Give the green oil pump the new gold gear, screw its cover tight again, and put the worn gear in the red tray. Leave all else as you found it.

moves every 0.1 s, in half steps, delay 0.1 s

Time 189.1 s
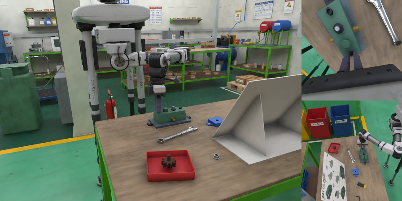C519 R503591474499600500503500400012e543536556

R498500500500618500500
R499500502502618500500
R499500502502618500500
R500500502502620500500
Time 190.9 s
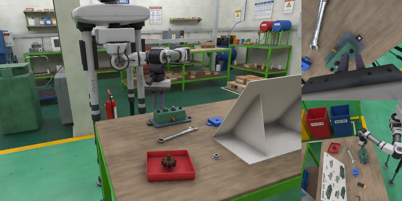C519 R503585475500600500403500524020e543536556

R478418535500500500540
R476422537500500500540
R479434532502500500540
R483452523502500501540
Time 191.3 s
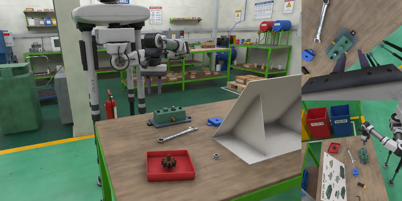C519 R499569481500600499403500524044e542528560

R487466516500500502540
R494482508500500500538
hold
hold
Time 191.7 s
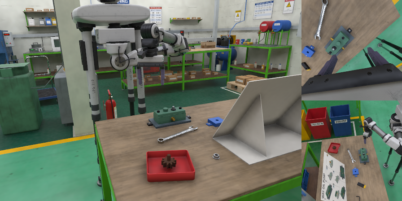C519 R497561485500600500403500524102e541524561

hold
hold
hold
hold
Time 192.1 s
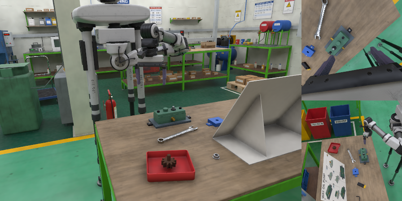C519 R497561485500600500403500524110e541524561

hold
hold
hold
hold
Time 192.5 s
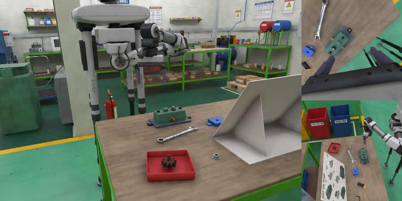C519 R497561485500600500403500524110e541524561

done
